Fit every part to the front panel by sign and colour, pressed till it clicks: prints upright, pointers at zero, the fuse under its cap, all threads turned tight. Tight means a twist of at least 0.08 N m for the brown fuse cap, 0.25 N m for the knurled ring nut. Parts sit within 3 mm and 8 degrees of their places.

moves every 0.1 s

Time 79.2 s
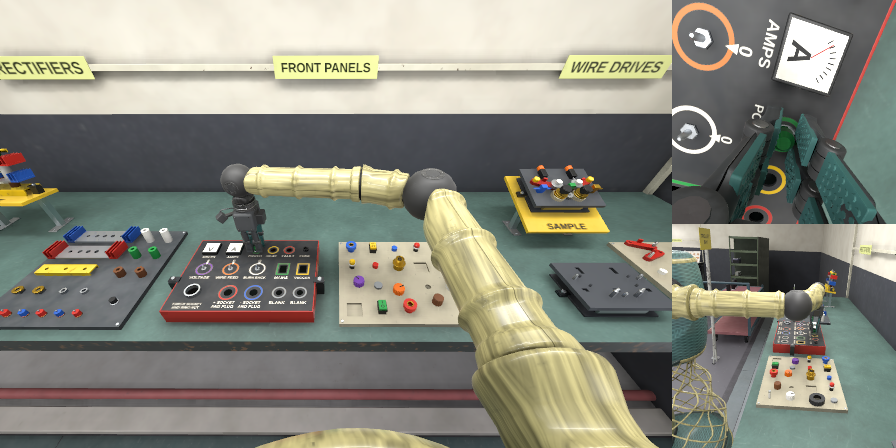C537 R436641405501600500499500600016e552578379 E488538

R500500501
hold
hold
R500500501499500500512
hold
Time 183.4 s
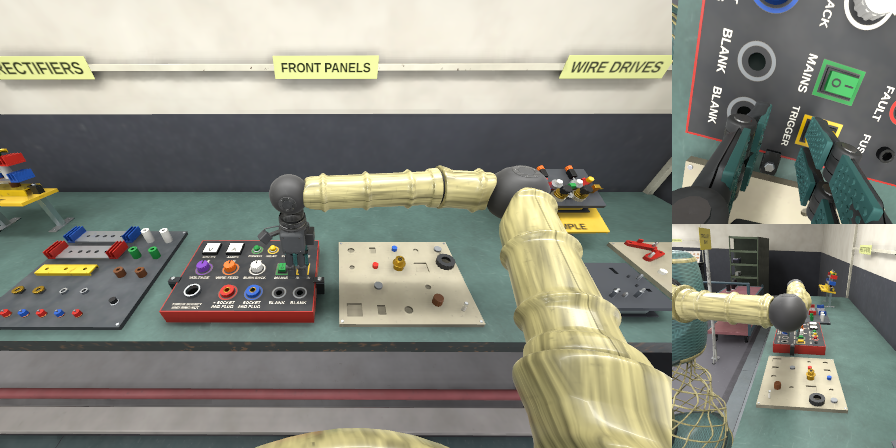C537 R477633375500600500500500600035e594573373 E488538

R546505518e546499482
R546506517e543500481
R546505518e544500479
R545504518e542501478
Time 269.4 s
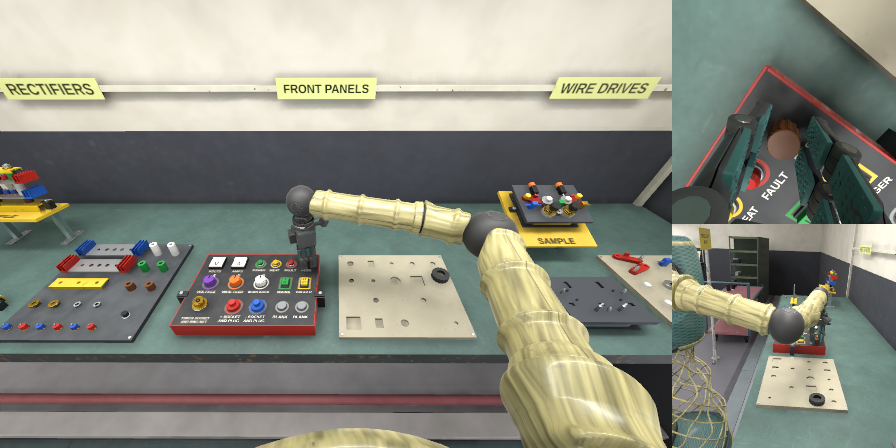C537 R476657405500600500538500408034e590601372 E488538

R500501501500490500500
hold
hold
R499502501500501499466
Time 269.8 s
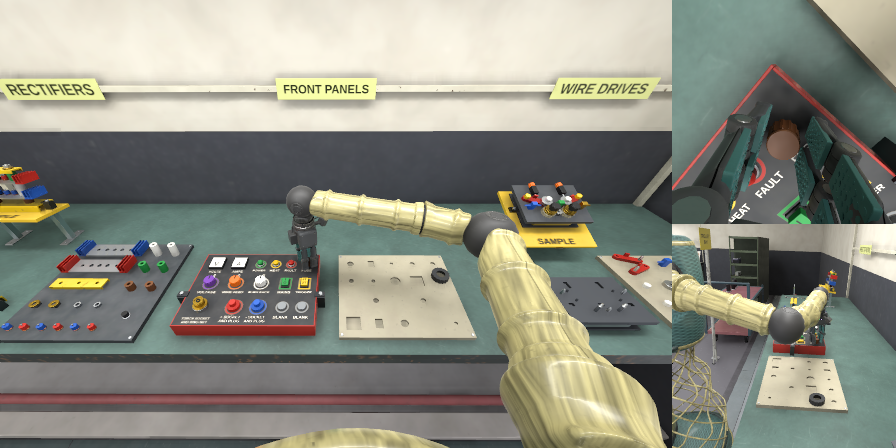C537 R476657405500600500542500409034e591601372 E488538

hold
R499502501499500500500
hold
R500502501500501500500
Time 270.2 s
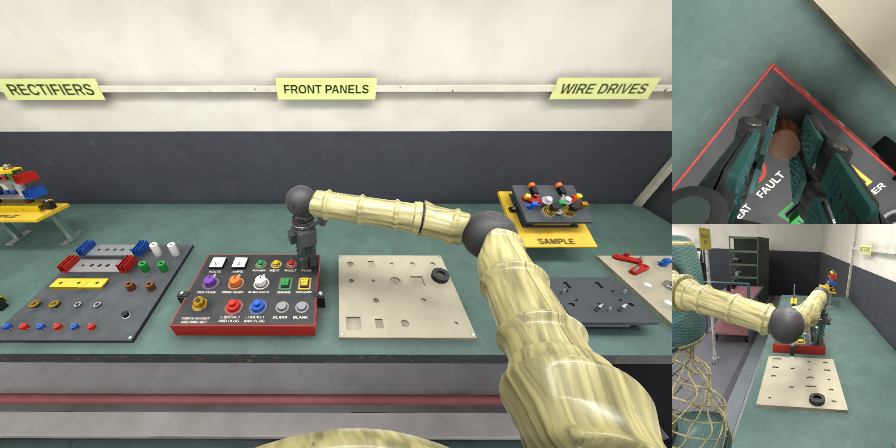C537 R476657405500600500541500409023e590601372 E488538

R500502501500511500500
R500502501500519500500e503501499
R500502501500517500500
hold
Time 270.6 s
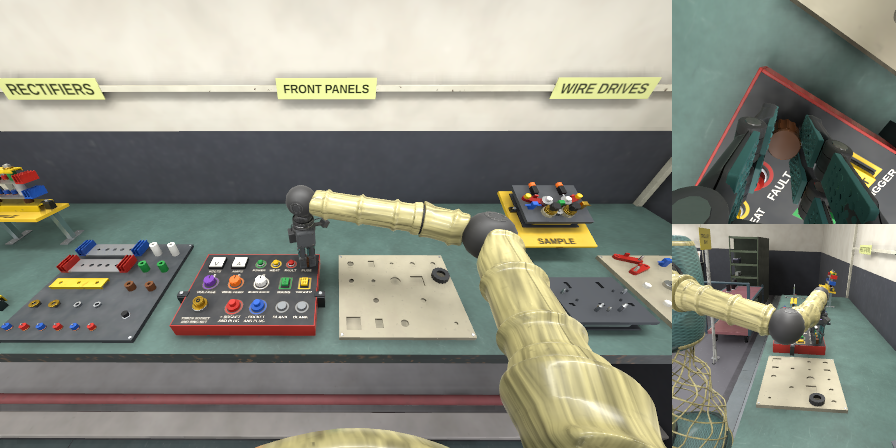C537 R476657405500600500525500403023e590602372 E488538

hold
R499502501500502500512
hold
hold
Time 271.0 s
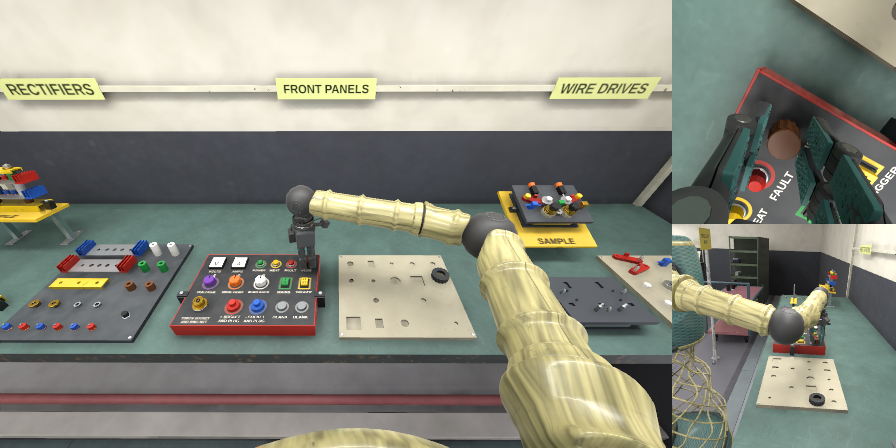C537 R476657405500600500523500403036e590602372 E488538

hold
hold
hold
R500494501
R501485501500499500500
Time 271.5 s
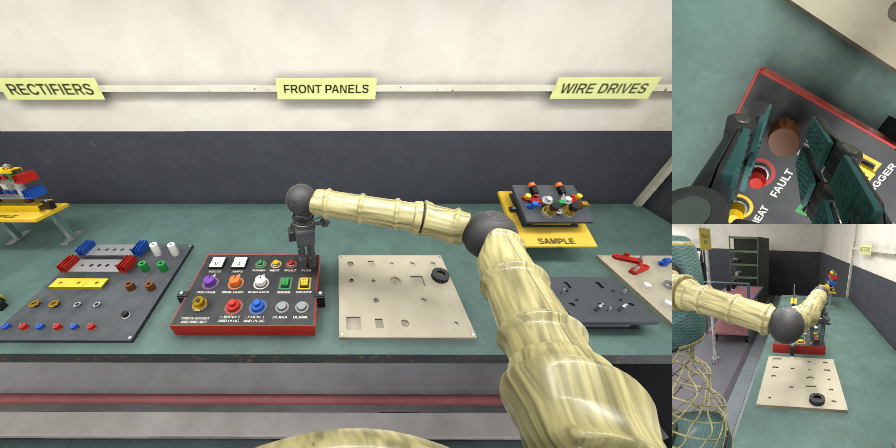C537 R476655405500600500523500403036e590601372 E488538

R508479500500495500500e511488499
R518478500500490500500e519488496
R532487500500486500500e532489490
R543497499500483500538e542492485
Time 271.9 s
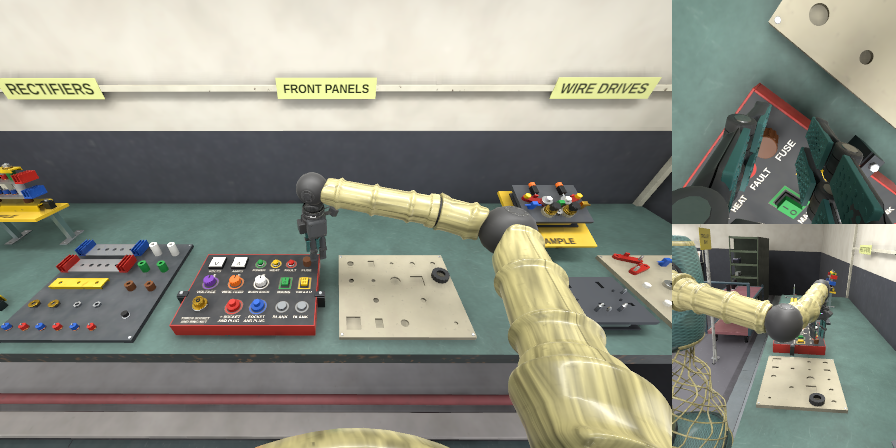C537 R486647405500600501539501408036e598597370 E488538

R548505498499481499500e546495481
R549507498499480499500e545496479
R548506498499481500500e545495477
R547508497499481500500e544496475
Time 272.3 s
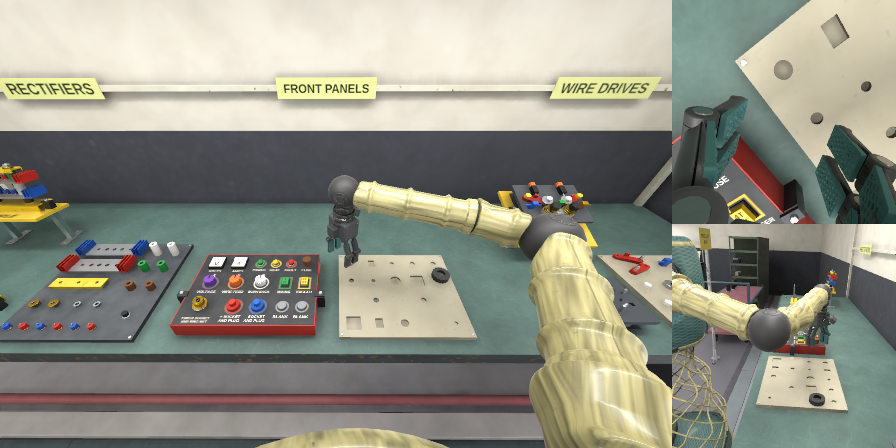C537 R508649404500600500564500423073e617595362 E488538

R547507499500481500500e542494474
R548507499500481499500e541494472
R548507498500481499500e540494471
R547506498500481500500e539493470
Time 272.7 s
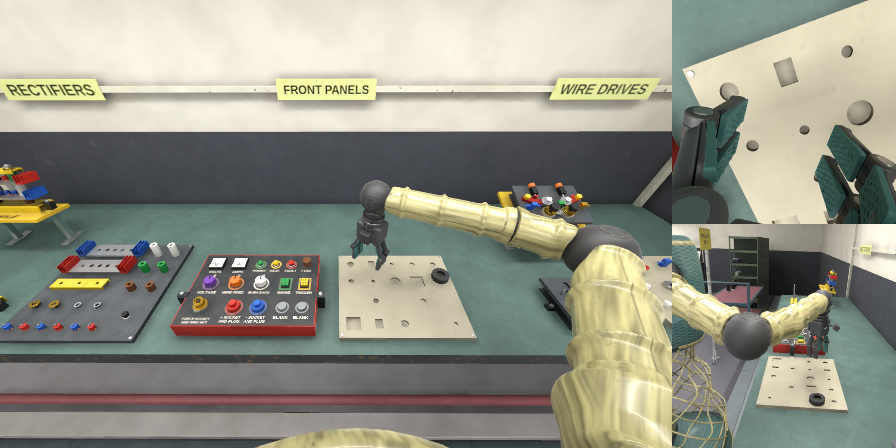C537 R530652403500600501584501446074e634594351 E488538

R547507498499481500500e537494469
R548506499499481499500e535492467
R548507498500481499500e533492466
R548508498500481500500e533492465
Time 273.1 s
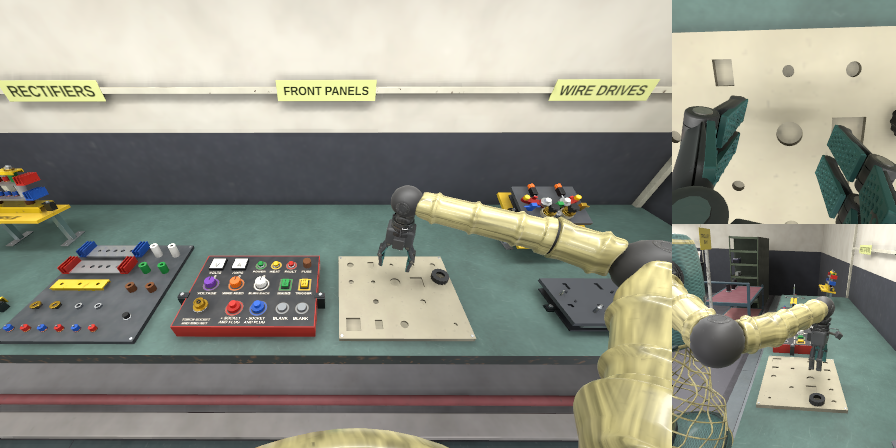C537 R551655401500600500596500473074e648593338 E488538

R548507498500481500500e531493465
R548506498500481499500e529492465
R547506498500481499500e526492465
R546507498500481500500e524492465
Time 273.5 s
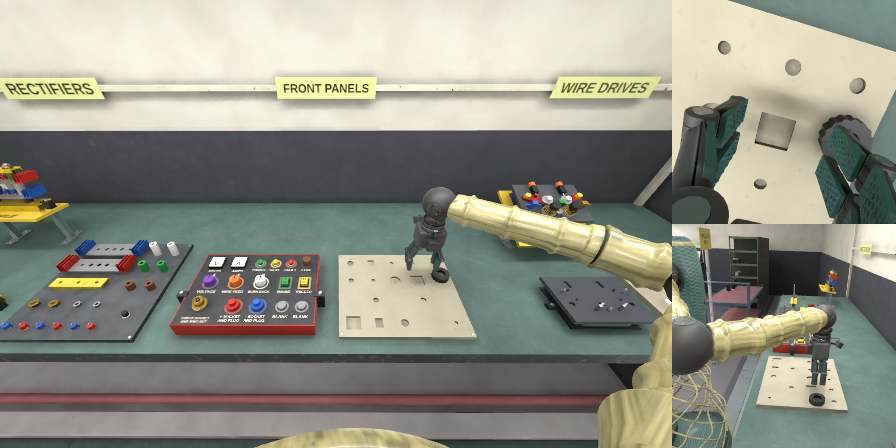C537 R572656400500600500600500502074e660590324 E488538

R543507498500481500500e521491467
R537508499500482499500e518494472
R526509500500487499500
R515508500500492499500
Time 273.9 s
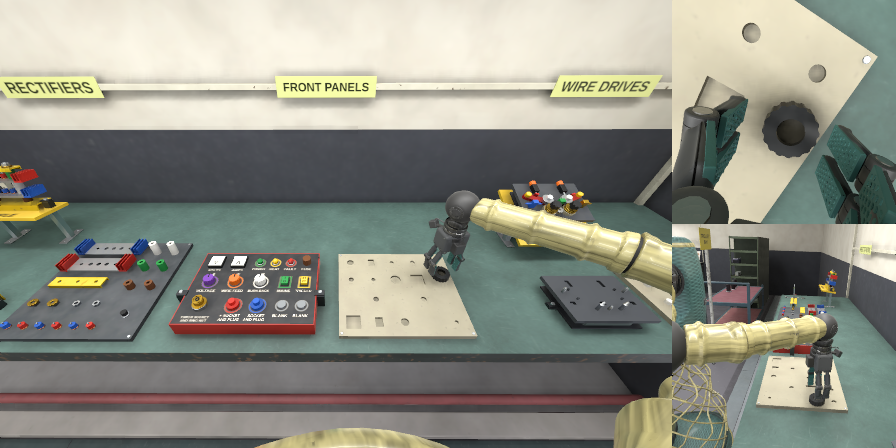C537 R587658399500600500597500525074e666586314 E488538

R506504501
hold
R499502501
R499502501499500500500
hold
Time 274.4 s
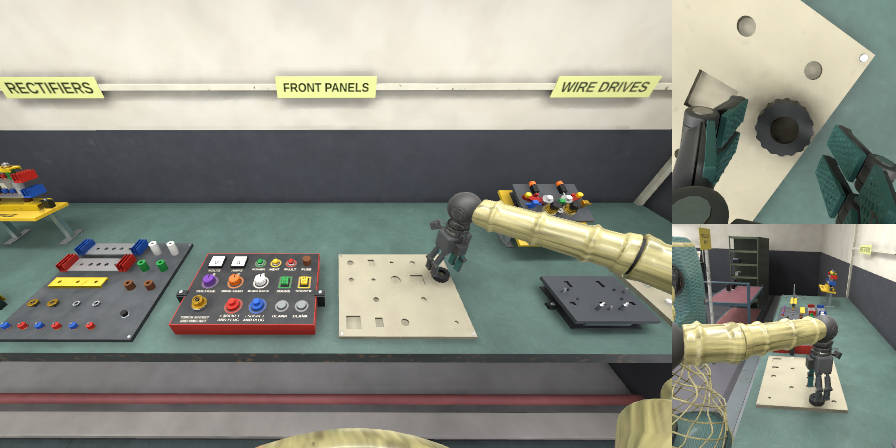C537 R588659399500600500596500527074e667586313 E488538

hold
R500513500
R500523500
R500520501
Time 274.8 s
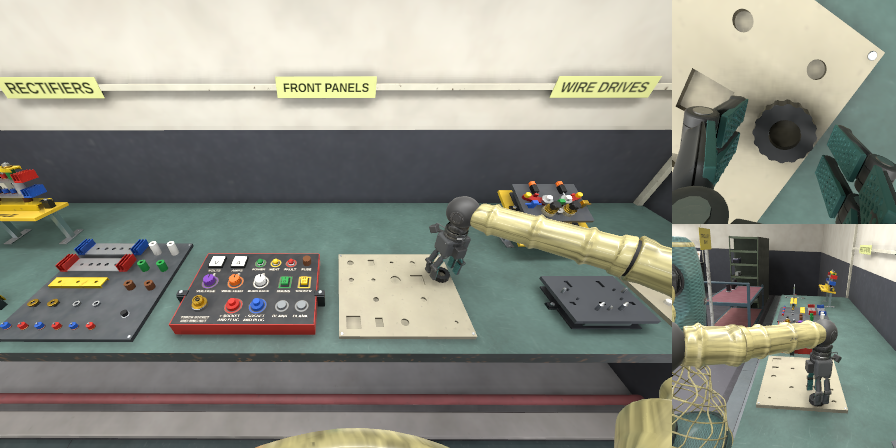C537 R588663399500600499596500527074e667587314 E488538

R500511501
R499504501
hold
R499501501500500500460
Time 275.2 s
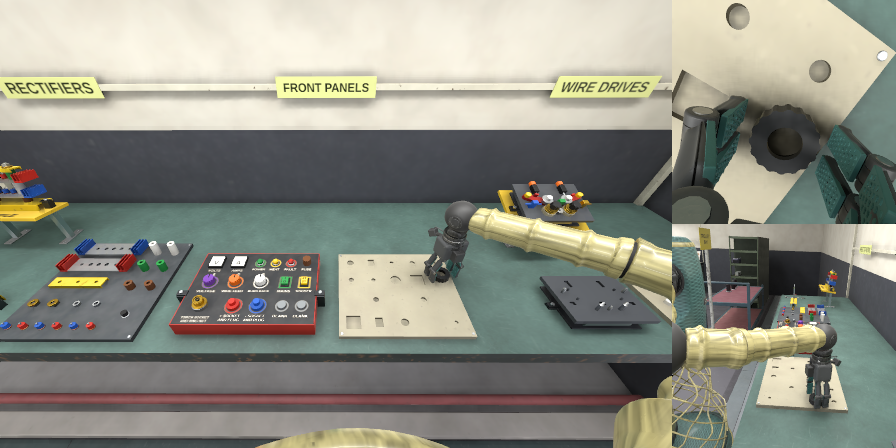C537 R588666399500600499596500527074e666587314 E488538

R500502501500500500460
R500502501500500500460
R499501501500500500460
R499501501500500500490
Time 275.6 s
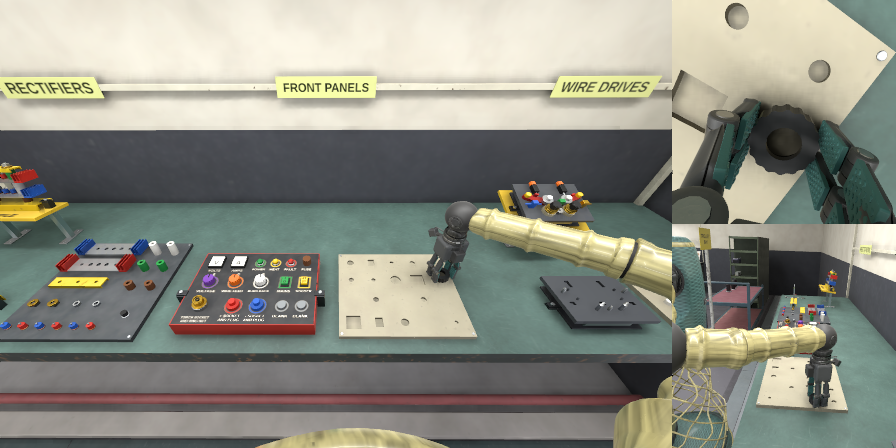C537 R588666399500600500596500527053e666587314 E488538

R499501501500500500490
R500501501500500500490
hold
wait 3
R498494500
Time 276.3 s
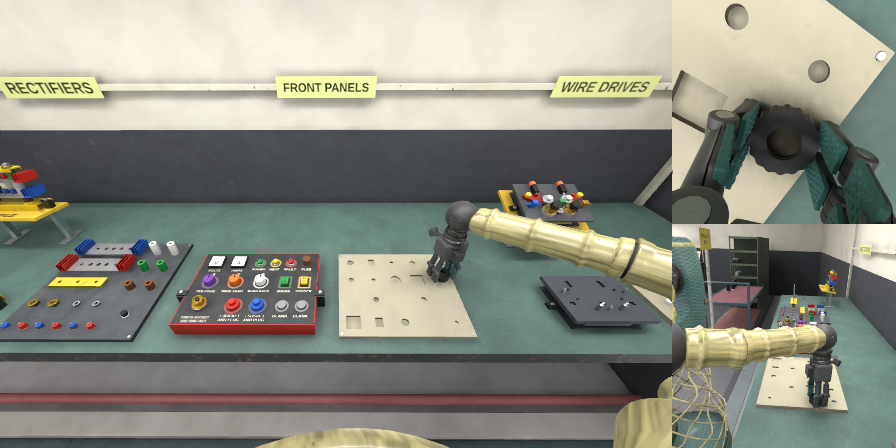C537 R588666399500600500596500527053e666587313 E488538

R495486500
R484481498500496500500
R471481495500491500500
R460485494500486499500e492501513
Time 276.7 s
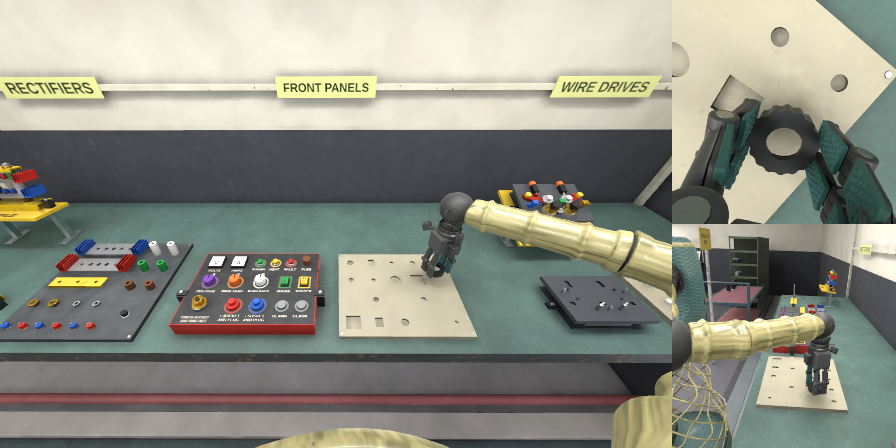C537 R579657398500600500593500536053e665586316 E488538

R452491492499483500500e488504519
R449496491499483500500e485503522
R448496492500483500500e483502524
R449497492500483500500e482502525
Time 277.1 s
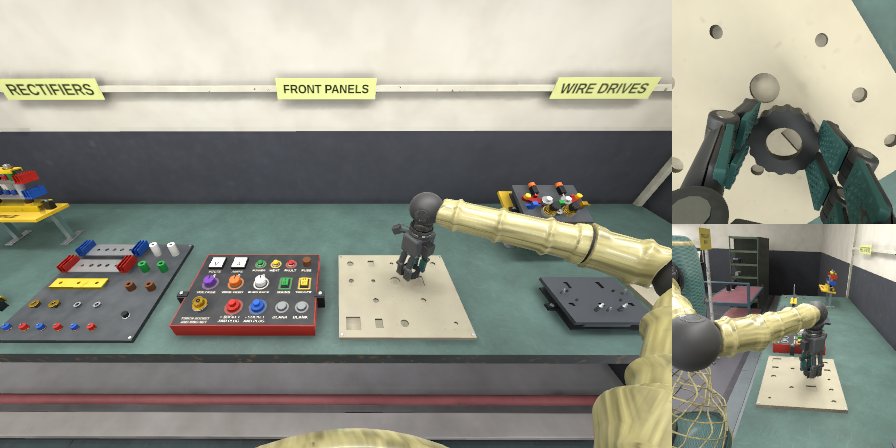C537 R557655393500600500581500559053e657588327 E488538

R449498491500482500500e480503526
R449497491499482500500e477502526
R448496491499483501500e475501527
R448498491500483501500e473501527
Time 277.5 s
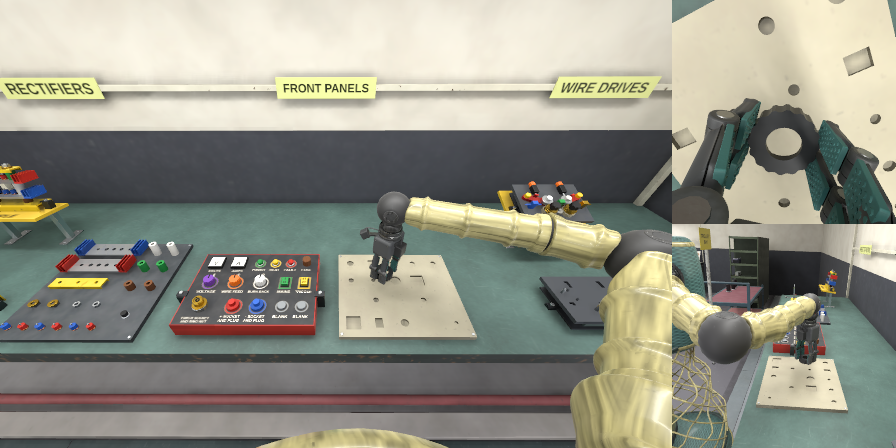C537 R537653389500600500565500576053e645589341 E488538

R449499491500482500500e471503527
R449497492500483500500e468500527
R448498491500483500500e466500527
R449497492500482500500e465500526
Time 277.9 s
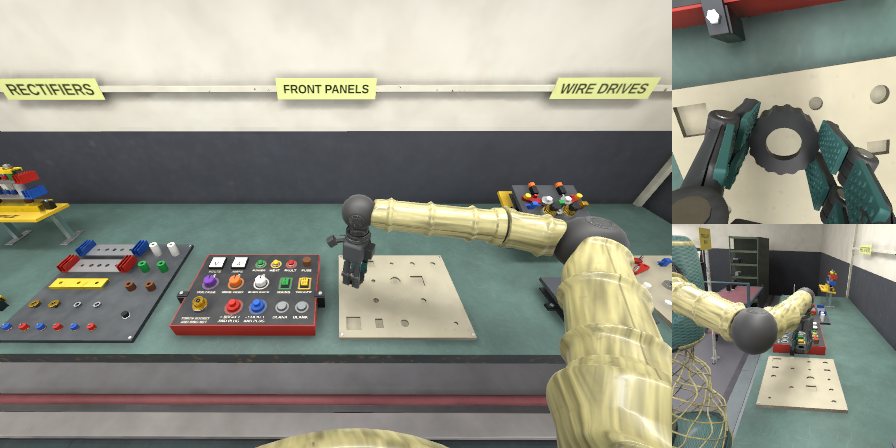C537 R512651384501600500539500592053e630592354 E488538

R449498492500483500500e463500525
R449498491500483501500e461499524
R448497491500482501500e460498523
R449497491500482500500e457498522
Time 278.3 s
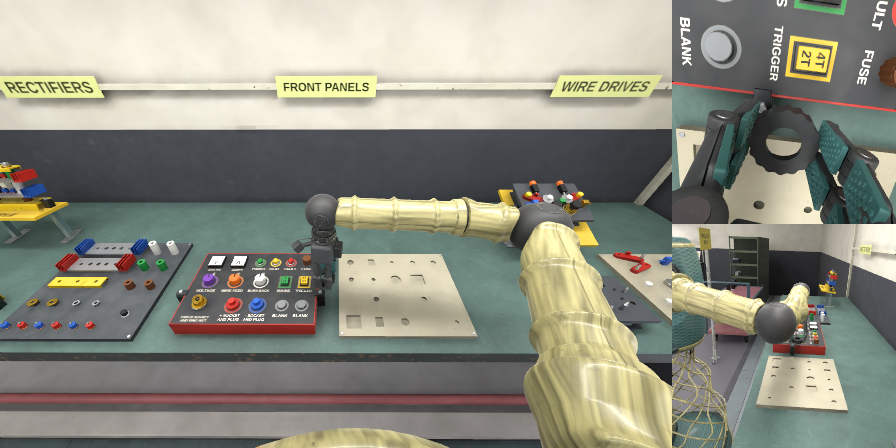C537 R489648380500600500512500599053e611591365 E488538

R449496492500483500500e456497520
R449498491500483501500e455498517
R449497491500483501500e454497516
R449498491500483500500e453496514
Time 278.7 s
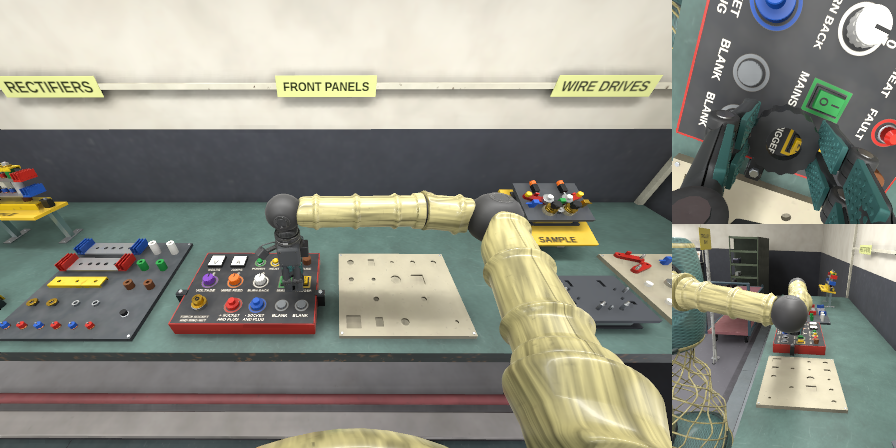C537 R467646376500600500486500599053e590589374 E488538

R449498491500483500500e452497512
R448496492500482501500e452494510
R449499491500482500500e451496507
R449497492500483500500e451494505
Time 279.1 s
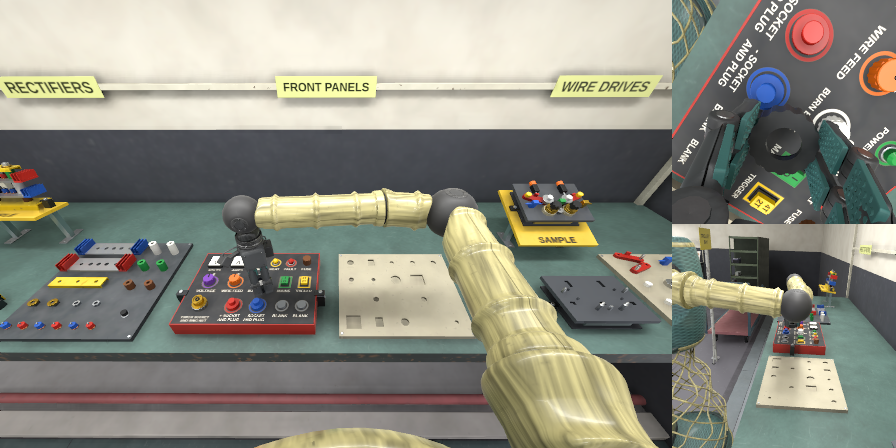C537 R444646371501600499460501591053e567591378 E488538

R449499491500483501500e452495503
R449499491500483501500e452496501
R449497492501483501500e451494499
R449498491501482501500e451494497
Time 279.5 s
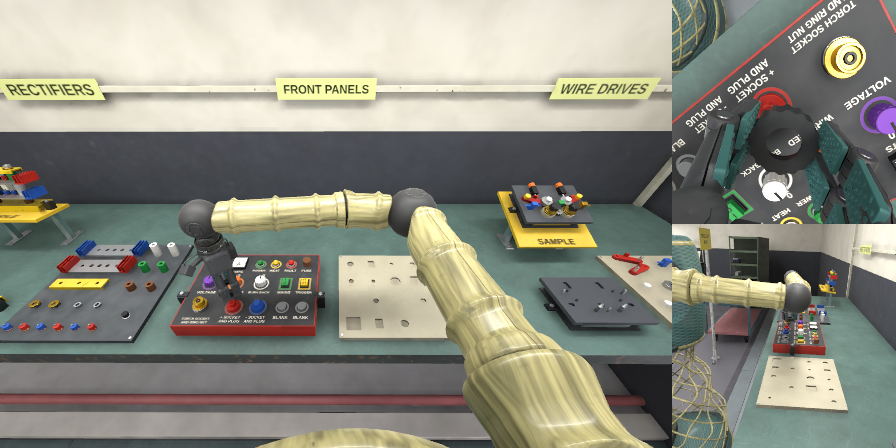C537 R422645367500600500437501578053e544590378 E488538

R450501491500482500500e452496495
R455504493500483500500e457497494
R463508494500484501500e466500494
R477511497500488501500e480502496
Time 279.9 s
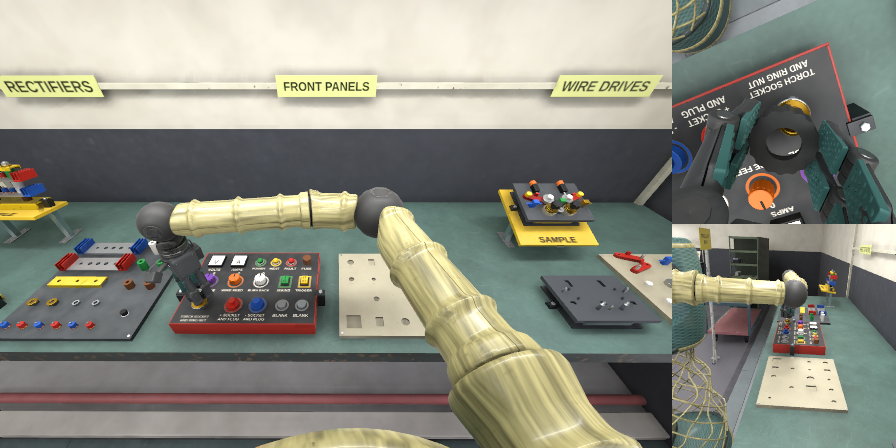C537 R404644363501600499419501559053e524588376 E488538

R490513500500493501500e493502498
R498510501500497501500e500501499
Re501498500
hold
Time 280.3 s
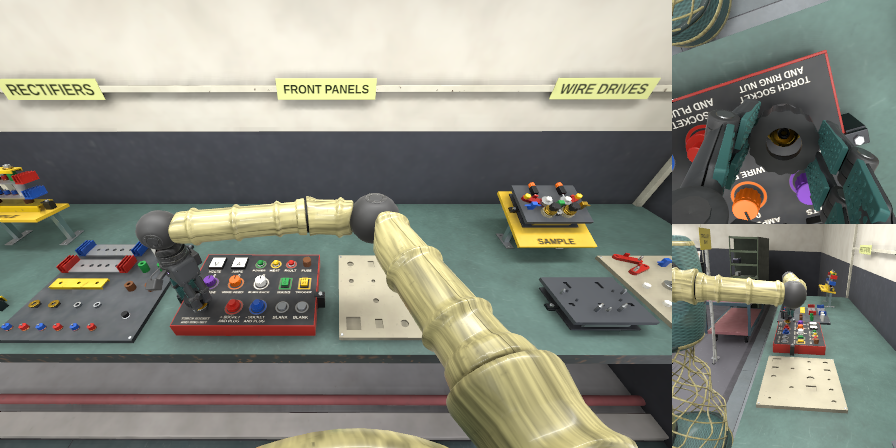C537 R403649363500600500417500555053e522591375 E488538

hold
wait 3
R500502501
hold
hold
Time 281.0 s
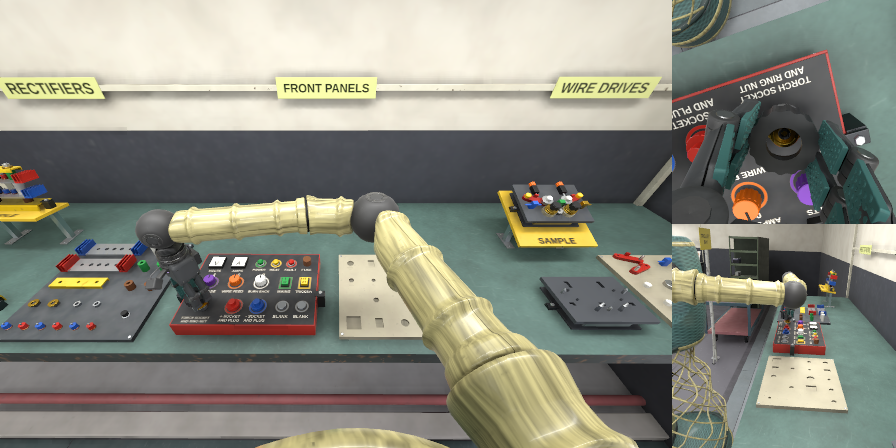C537 R403648363500600500417500556053e522591375 E488538

hold
R500506502
R500510503
R500511502
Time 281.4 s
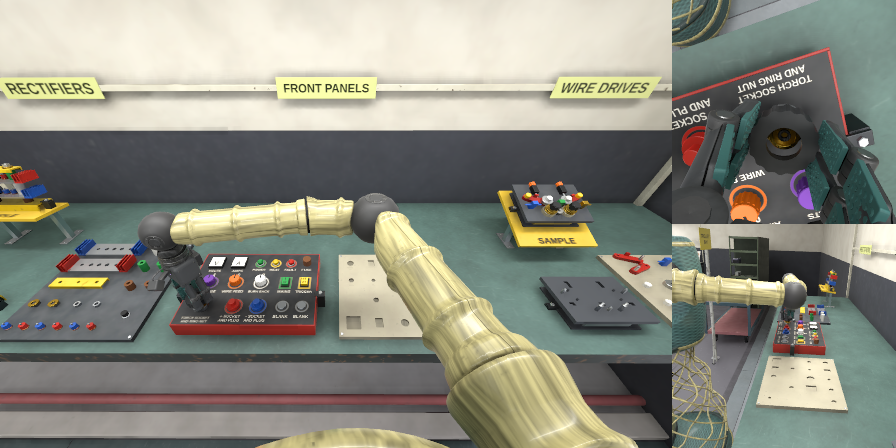C537 R403651363500600500417500556053e522591375 E488538

R499510501
R499510501e500503500
R499509501e500504500
R500506501
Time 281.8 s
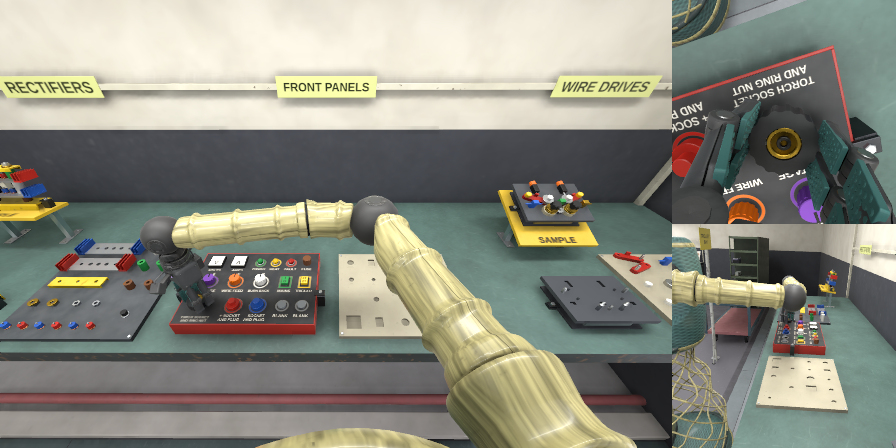C537 R403653363500600500417500556053e522593375 E488538

hold
hold
hold
R499505501
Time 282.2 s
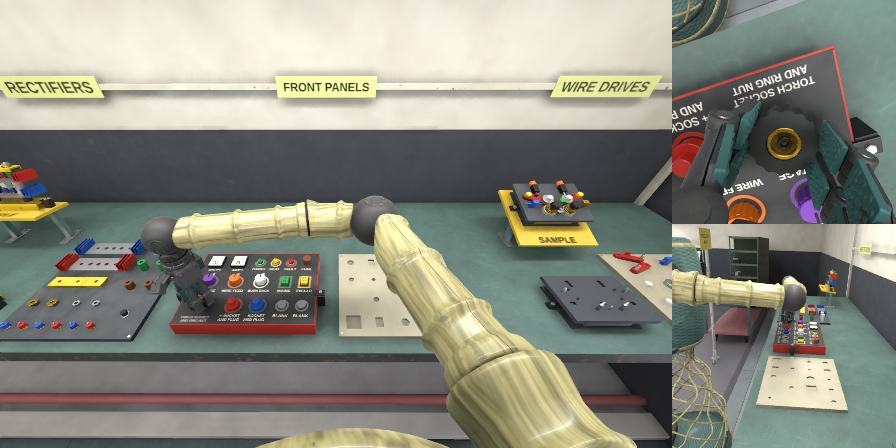C537 R403654363500600500417500556053e522593375 E488538

R499508501
hold
hold
R499505500
R498503500
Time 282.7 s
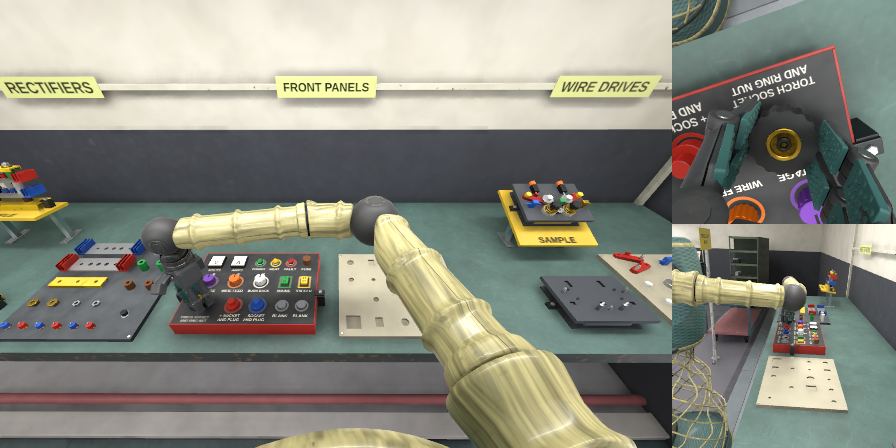C537 R403654363500600499417500556053e522593375 E488538

R499503499
hold
hold
R500503501
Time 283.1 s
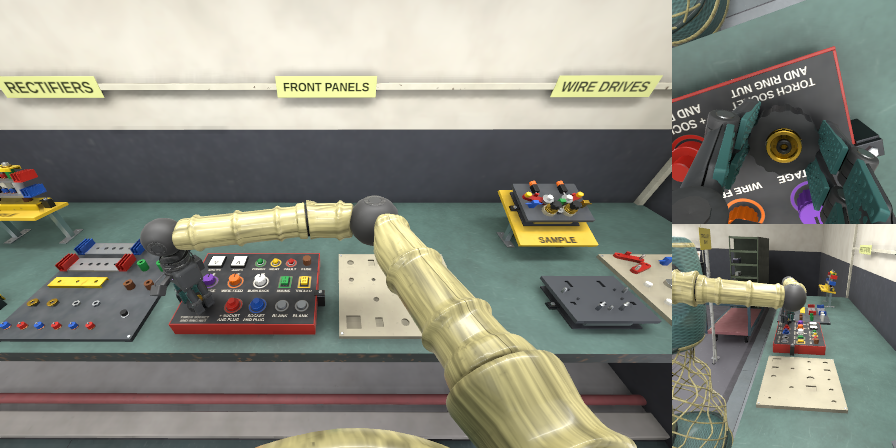C537 R403654363500600500417500556053e522593375 E488538

R500504501
R500504501
hold
hold
R500503501500521500500e501503500
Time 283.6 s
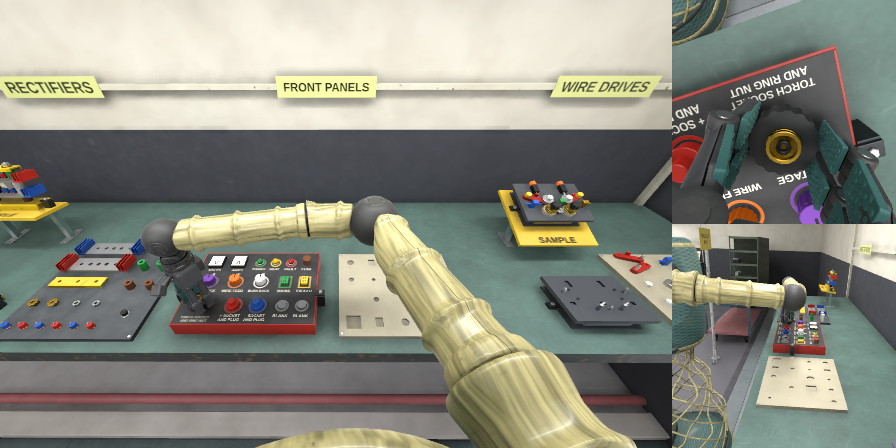C537 R403655363500600500417500556053e522593375 E488538

R500503501500542500500e501506499
R500503501500548500500e501505499
R500503501500549500500e501504500
R500503501500549500500e501505500
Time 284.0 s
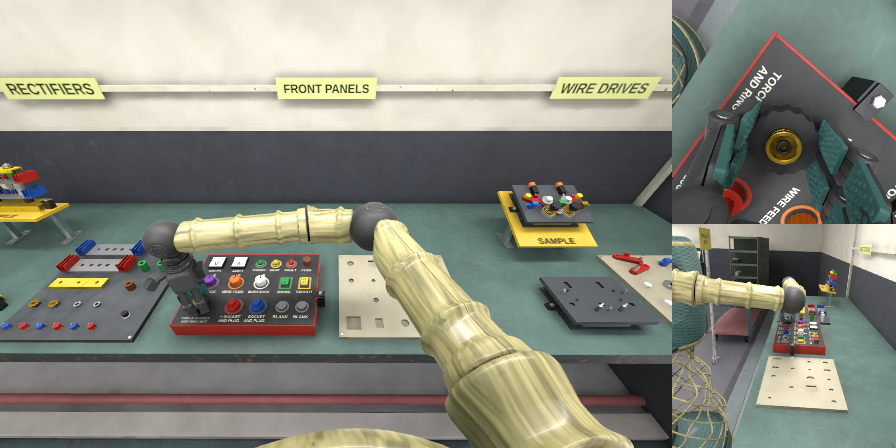C537 R403655363500600500471500596053e522597374 E488538

R500503501500549500500e501505500
R500503500500549500500e501505500
R500503500500549500500e501506499
R500503500500549500500e502506499
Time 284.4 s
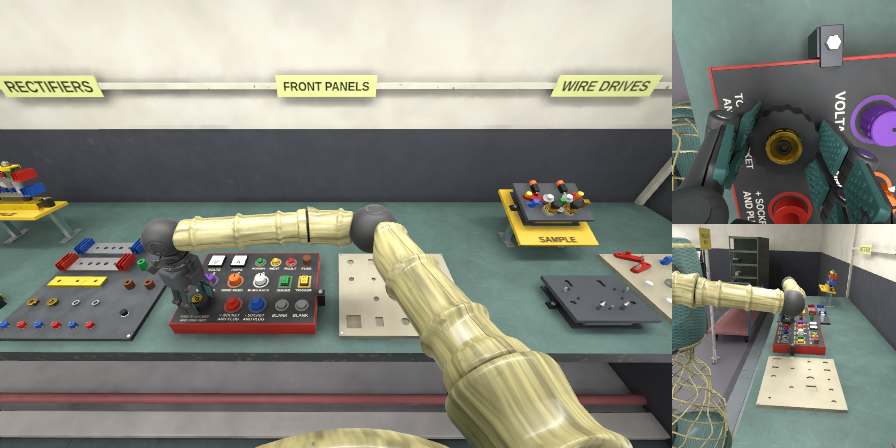C537 R403655363500600500544500590053e522599374 E488538

R500503500500549500500e502506499
R500503500500549500500e502508499
R500503500500549500500e501508499
R500503500500549500500e501508499
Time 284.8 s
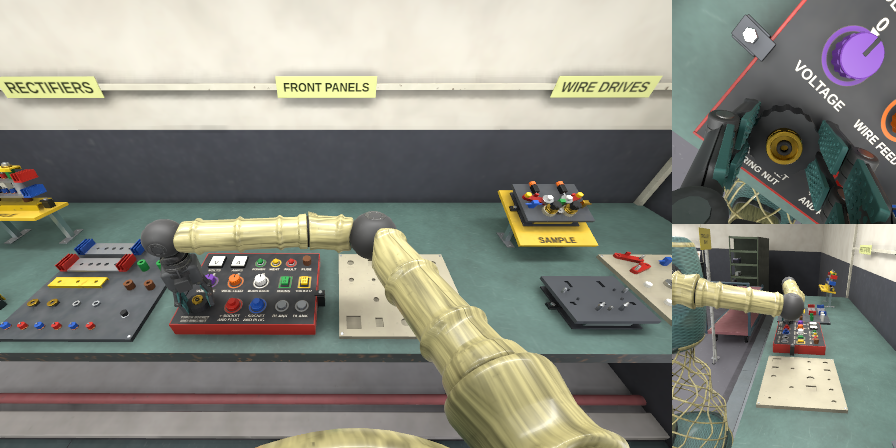C537 R403655363500600500593500536053e522603373 E488538

R500503500500549500500e502508498
R500503500500549500500e501509498
R500503500500549500500e501509498
R500503500500549500500e501510498
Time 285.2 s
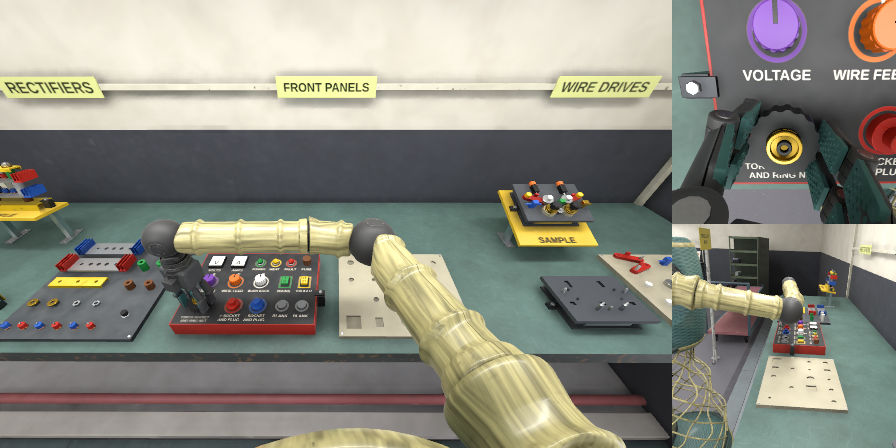C537 R403655363500600500593500462053e522608372 E488538

R500503500500549500500e501511497
R500503500500549500500e500512497
R500503500500546500500
R500503500500529500500e501506498
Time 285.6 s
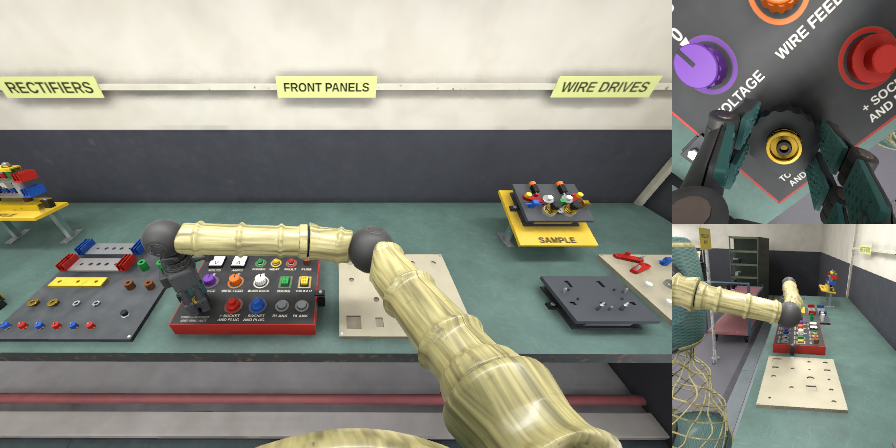C537 R403655363500600500544500410053e522612371 E488538

hold
hold
hold
R500503500500500500511
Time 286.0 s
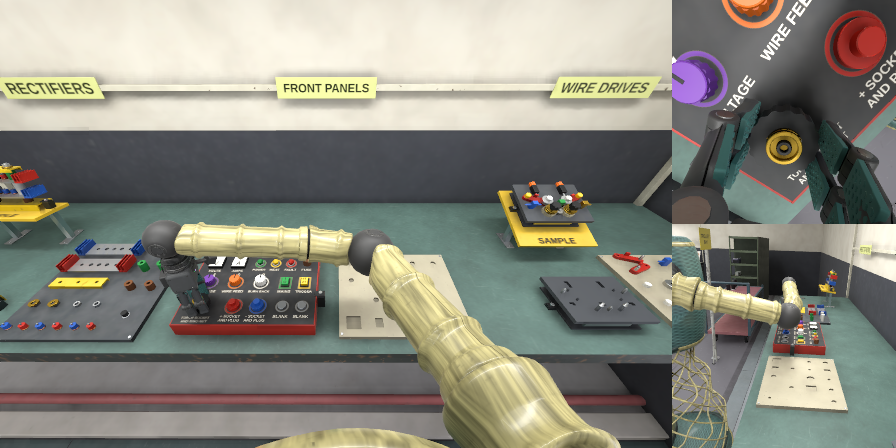C537 R403656363500600500535500406053e521614370 E488538

hold
hold
hold
R500501501500496500500
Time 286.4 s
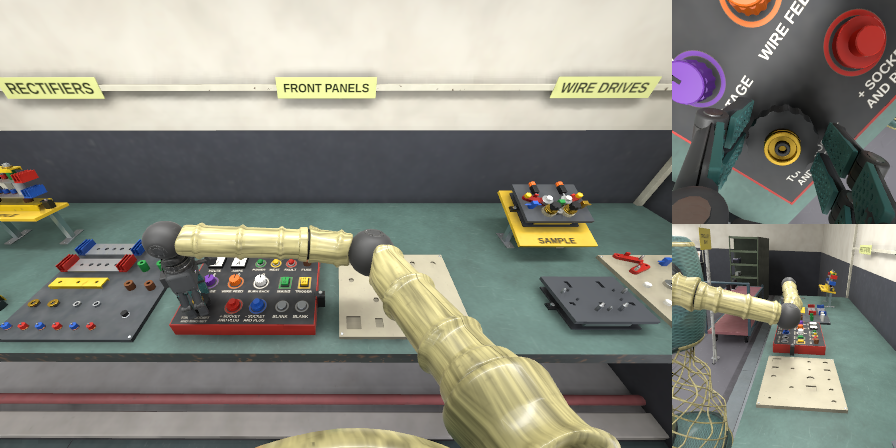C537 R403656363500600500536500407065e522614370 E488538

R500501501500478500500e502493503
R499502501500459500500e502489504
R499502501500451500500e502486504
R499501502500449500500e502485504
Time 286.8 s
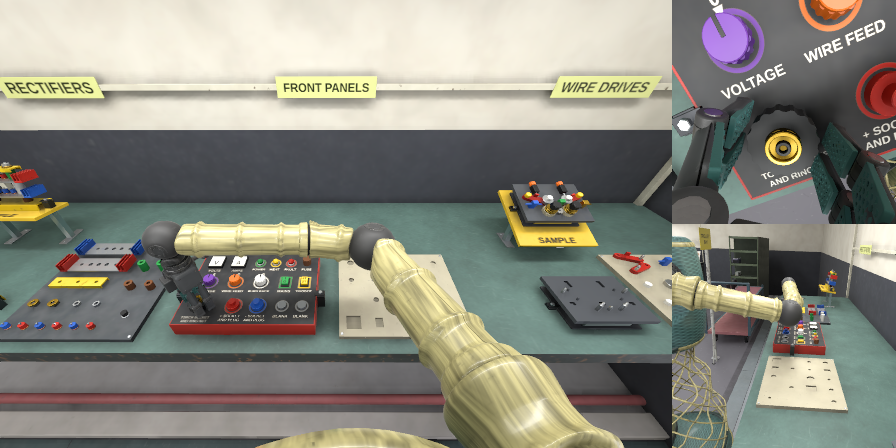C537 R403656363500600500583500444064e522610371 E488538

R500501501500449500500e502486504
R500502501499449500500e502488504
R500501501499450500500e501487503
R500501501500450500500e501488503
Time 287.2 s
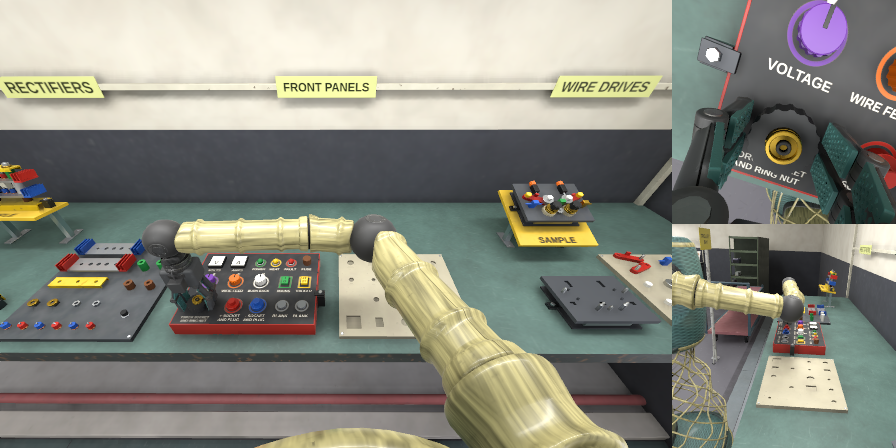C537 R403656363500600500598500518065e522605373 E488538

R499502501500449500500e501488503
R499502501500449500500e500489502
R499501501500450500500e501488502
R500502501500450500500e501489502
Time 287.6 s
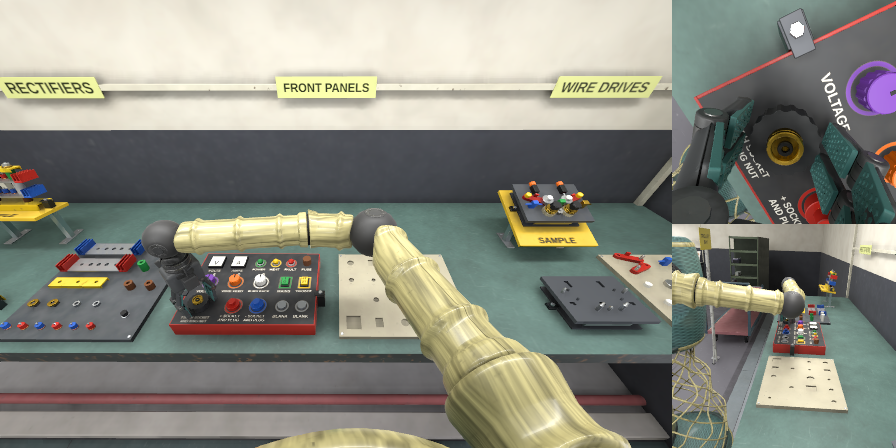C537 R403656363500600500557500582064e522600374 E488538

R500502501500449500500e501490502
R500501501500449500500e501489502
R500501501500449500500e500490502
R499501501500449500500e500490502
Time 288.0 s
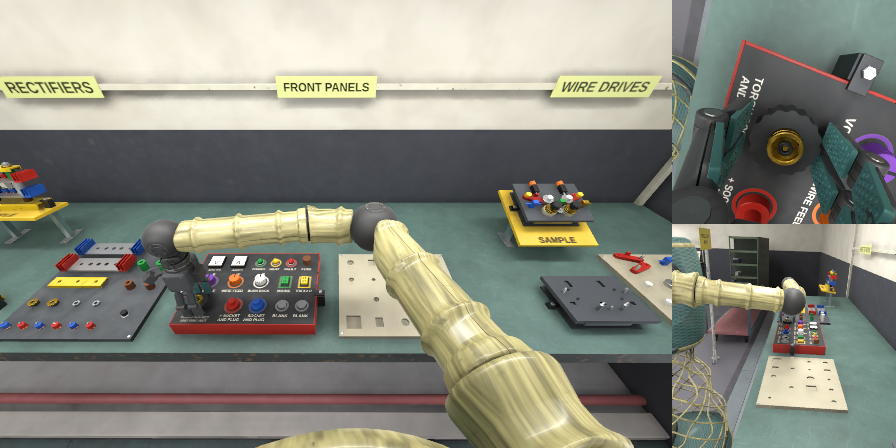C537 R403655363500600500483500599064e522597374 E488538

R500502501500450500500e500491501
R500501501500450500500e501491501
R500501501500449500500e500490501
R499502501500449500500e500492501
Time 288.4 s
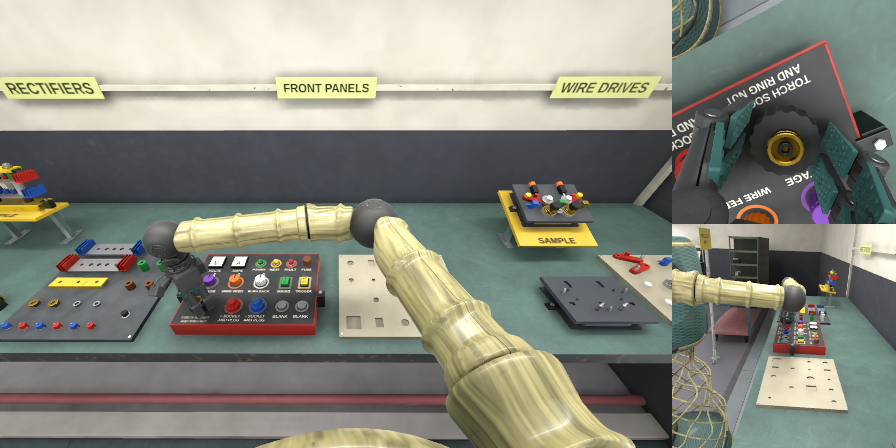C537 R403656363500600500419500558065e522595374 E488538

R499501501500450500500e500491501
R500502501500450500500e500492501
R500502501500449500500e501492501
R500502501500449500500e500492501
